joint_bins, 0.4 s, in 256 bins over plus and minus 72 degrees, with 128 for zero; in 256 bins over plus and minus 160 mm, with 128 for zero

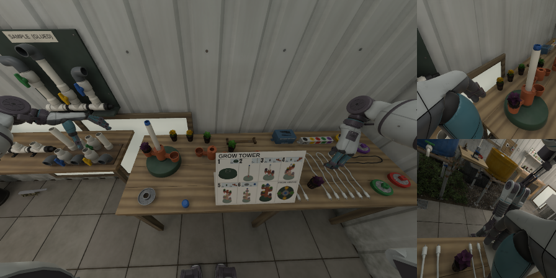R joints 81 75 -87 79 112 -101 -140, 484 -616 213, 0 1 -100, -80 60 1, 70, tips 21 13 153, 30 103 155, 5 103 154. L joints 37 70 -23 81 111 -71 -29, 613 539 282, -21 -37 -90, -87 50 0, 119, tips 22 14 152, 30 -130 154, 6 -130 154. Torso joints 549. Base. Camera 133 -3 785, 66 -2 -75, -4 -100 0

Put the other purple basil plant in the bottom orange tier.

121 122 126 122 123 133 117 150 128 128 128 128 128 128 128 128 128 128 128 128 128 128 128 128 255 128 128 128 128 128 128 128 128 128 129 128 128 128
